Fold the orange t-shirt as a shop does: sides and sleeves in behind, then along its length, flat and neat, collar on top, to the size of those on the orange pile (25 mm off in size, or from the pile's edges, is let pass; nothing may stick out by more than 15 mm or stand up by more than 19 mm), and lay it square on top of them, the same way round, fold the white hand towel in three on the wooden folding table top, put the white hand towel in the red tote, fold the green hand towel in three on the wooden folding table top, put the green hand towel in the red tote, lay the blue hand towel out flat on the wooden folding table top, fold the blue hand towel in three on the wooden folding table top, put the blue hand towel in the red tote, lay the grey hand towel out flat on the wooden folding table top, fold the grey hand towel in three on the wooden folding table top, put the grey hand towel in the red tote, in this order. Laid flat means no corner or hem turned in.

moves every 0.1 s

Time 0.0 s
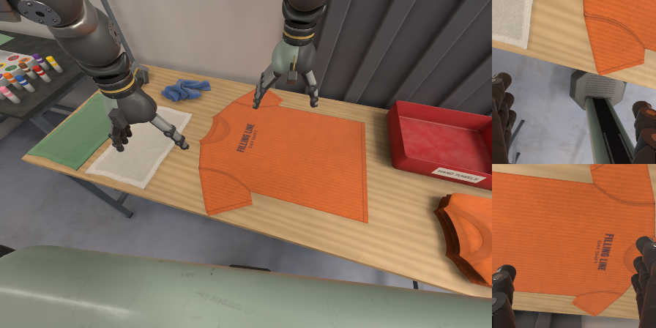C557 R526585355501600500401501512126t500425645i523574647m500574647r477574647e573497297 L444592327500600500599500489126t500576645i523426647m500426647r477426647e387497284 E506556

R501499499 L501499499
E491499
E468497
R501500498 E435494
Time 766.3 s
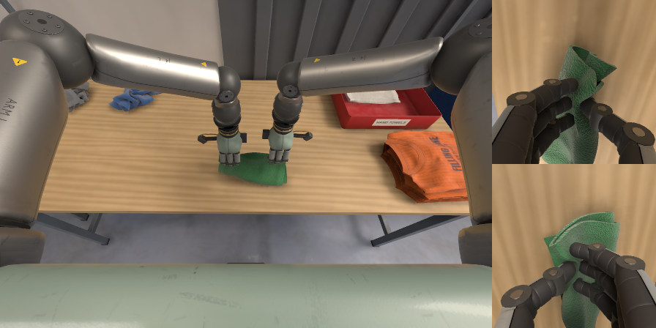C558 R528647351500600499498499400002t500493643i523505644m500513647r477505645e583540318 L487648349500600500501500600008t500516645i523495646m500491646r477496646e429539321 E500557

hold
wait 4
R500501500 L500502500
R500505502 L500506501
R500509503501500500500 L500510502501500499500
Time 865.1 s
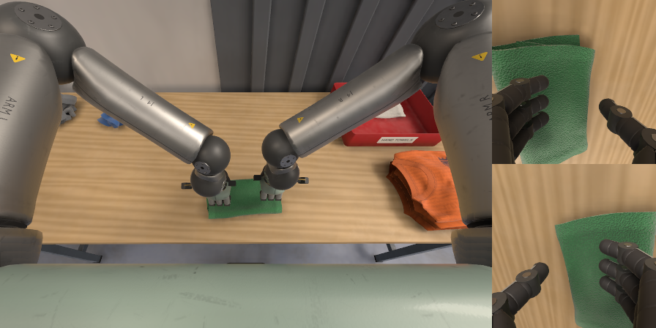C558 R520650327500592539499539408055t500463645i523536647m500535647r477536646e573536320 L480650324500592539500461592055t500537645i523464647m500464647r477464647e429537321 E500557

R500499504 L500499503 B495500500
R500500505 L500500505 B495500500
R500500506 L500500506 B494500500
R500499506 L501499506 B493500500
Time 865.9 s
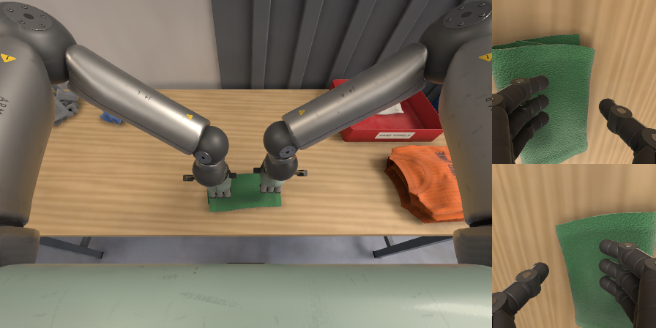C558 R520650333500592539499539408055t500463645i523536647m500535647r477536646e575536319 L480650330500592539500461592055t500537645i523464647m500464647r477464647e426537320 E500557

R500499510 L500499510 B490500500
R500499511 L500499511 B489500500
R500499511 L500499511 B488500500
R500499511 L500499511 B487500500
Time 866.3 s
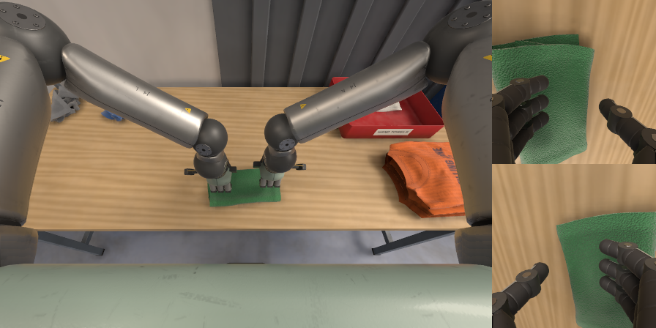C558 R520650338500592539499539408055t500463645i523536647m500535647r477536646e576536319 L480650335500592539500461592055t500537645i523464647m500464647r477464647e424537320 E500557

R500499512e500499500 L500499512 B486500500
R500499513 L500500513 B486500500
R500499513 L500500513 B486500500
R501500514 L500500514 B486500501
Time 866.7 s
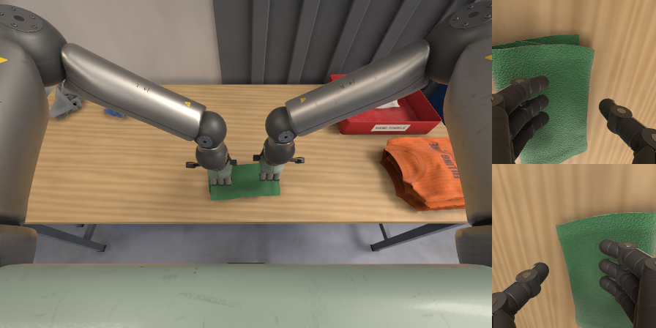C558 R520650345500592539499539408055t500463645i523536647m500535647r477536646e577536319 L480650341500592539500461592055t500537645i523464647m500464647r477464647e423537320 E500557

R500499515 L501499514e502498500 B485500501
R500499515 L501499515 B484500500
R500499515 L500499515 B484500500
R500499514 L500498515 B484500500
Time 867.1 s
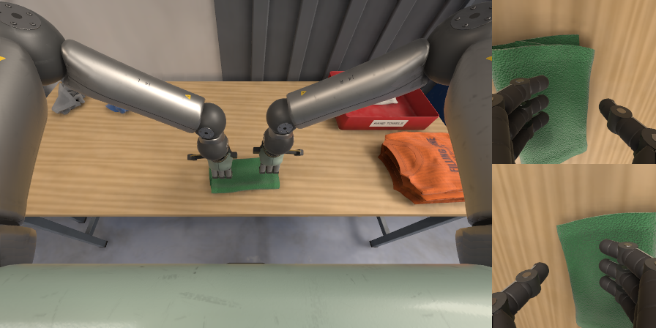C558 R520650351500592539499539408055t500463645i523536647m500535647r477536646e577536319 L480650348500592539500461592055t500537645i523464647m500464647r477464647e423536320 E500557

R500499515 L500499516 B484500500
R500499516 L500500516 B483500500
R500499516 L500499516 B483500500
R500499516 L500499516 B483500500
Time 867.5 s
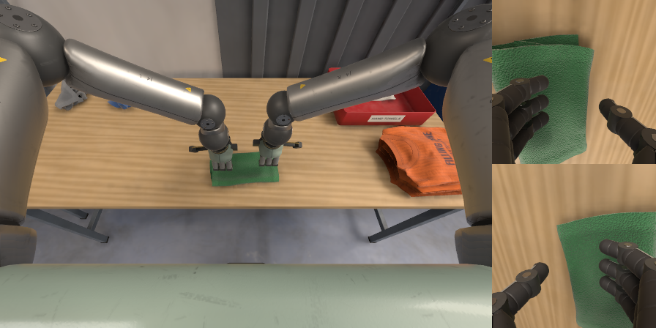C558 R520650360500592539499539408055t500463645i523536647m500535647r477536646e577537320 L480650356500592539500461592055t500537645i523464647m500464647r477464647e422537321 E500557

R500499516e495500501 L501499516 B483500500
R500499516 L501499516 B483500500
R501499517 L500499516 B483500500
R501499517 L500499516 B483500500
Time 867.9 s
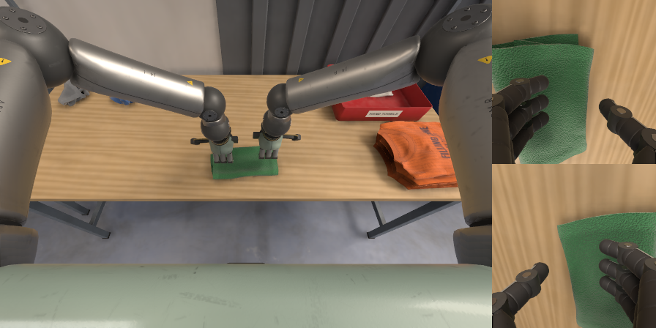C558 R521650366500592539499539408055t500463645i523536647m500535647r477536646e576537319 L480650363500592539500461592055t500537645i523464647m500464647r477464647e423538320 E500557

R500499517 L500499517 B482500500
R500499515 L500499516 B482500500
R500499515 L500499516 B483500500
R500499516 L500499517e509501502 B483500500
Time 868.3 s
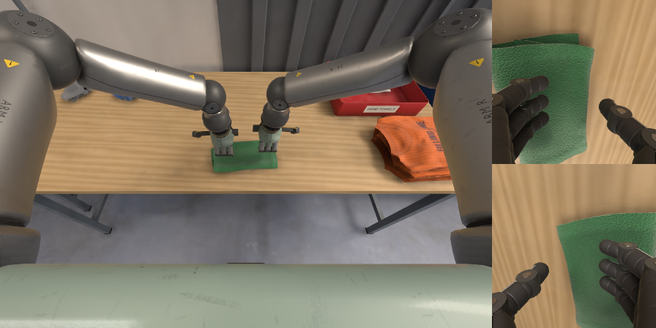C558 R521650375500592539499539408055t500463645i523536647m500535647r477536646e574538321 L481650372500592539500461592055t500537645i523464647m500464647r477464647e425539321 E500557

R500499517 L500499517 B483500500
R500499516 L500499516 B483500500
R500499515 L500499515 B484500500
R500499515 L500499515 B484500500
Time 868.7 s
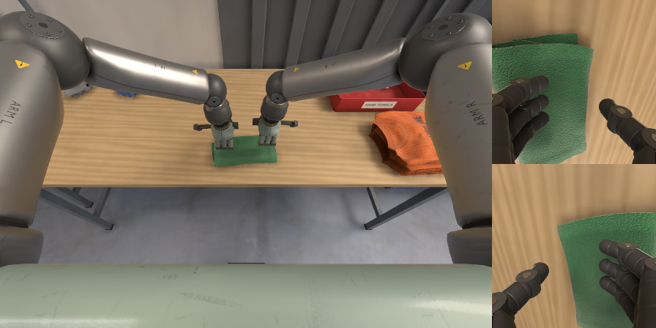C558 R521650382500592539499539408055t500463645i523536647m500535647r477536646e572540321 L481650379500592539500461592055t500537645i523464647m500464647r477464647e427539322 E500557

R501499515 L500499515 B484500501
R501499514 L501499514 B485500501
R500499514 L501499514 B485500500
R500499514 L500499514 B485500499
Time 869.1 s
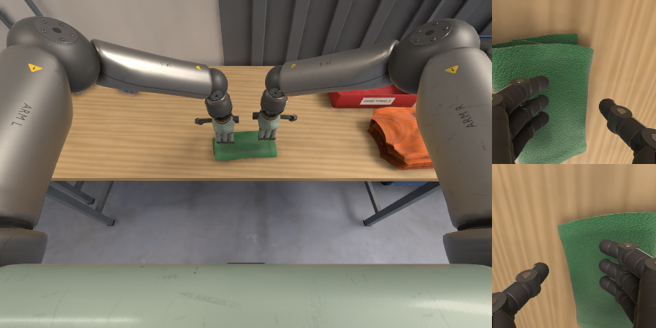C558 R521650388500592539499539408055t500463645i523536647m500535647r477536646e569542321 L481650385500592538500462592055t500537645i523464647m500464647r477464647e430541321 E500557

R500499513 L500499513 B486500500
R500499512 L500499512 B487500500
R500499512 L500499512 B487500500
R500499511 L500499512 B487500500
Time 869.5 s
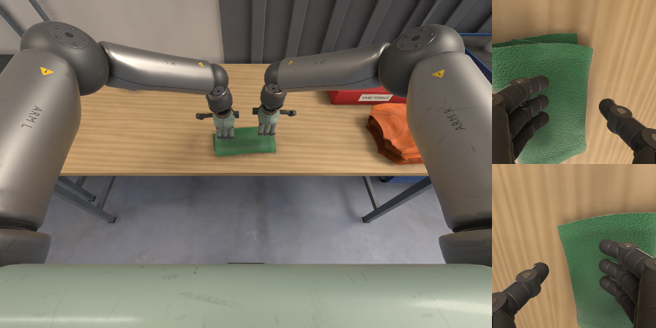C558 R521650395500592539499539408055t500463645i523536647m500535647r477536646e566544322 L481650392500592538500462592055t500537645i523464647m500464647r477464647e433543322 E500557

R500499511 L500499511 B487500500
R501498510 L500499509 B489500500
R501498509 L500499509 B490500500
R500500509 L500499510 B490500500
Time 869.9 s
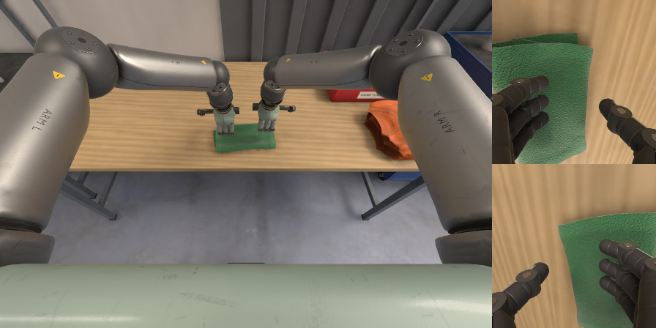C558 R521650400500592539499539408055t500463645i523536647m500535647r477536646e563545322 L481650396500592539500461592055t500537645i523464647m500464647r477464647e436544322 E500557

R500500508 L500500509 B490500500
R501499507 L500499507 B491500500
R501498507 L499499506 B492500500
R500499506 L500499506 B493500501
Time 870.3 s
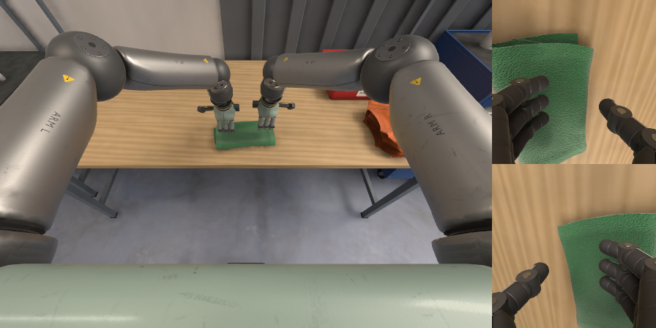C558 R521650404500592539499539408055t500463645i523536647m500535647r477536646e560547322 L481650400500592538500462592055t500537645i523464647m500464647r477464647e438546323 E500557

R500499505 L500499506 B494500501
R500499504 L500499505 B494500500
R500499503 L500499503 B495500499
R500499502 L500498502 B496500500
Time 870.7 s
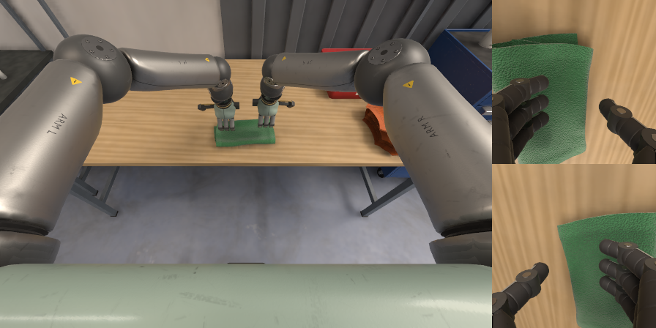C558 R521650406500592539499539408055t500463645i523536647m500535647r477536646e558549321 L481650402500592539500461592055t500537645i523464647m500464647r477464647e440547322 E500557

R500499502 L500498502 B497500500
R500499501 B497500500
R500499500 L499500500
hold
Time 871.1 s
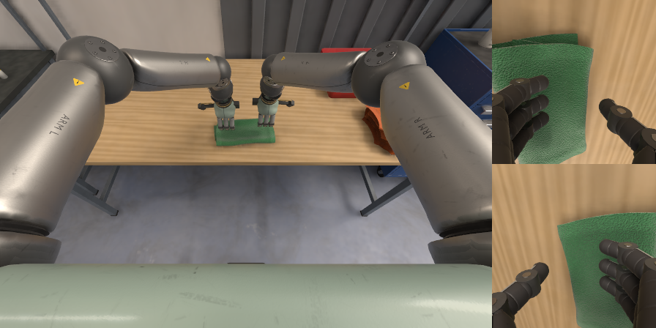C558 R521650407500592539499539408055t500463645i523536647m500535647r477536646e557549322 L481650403500592539500461592055t500537645i523464647m500464647r477464647e441548322 E500557

L500499499
R501499499
L500499499
hold
hold
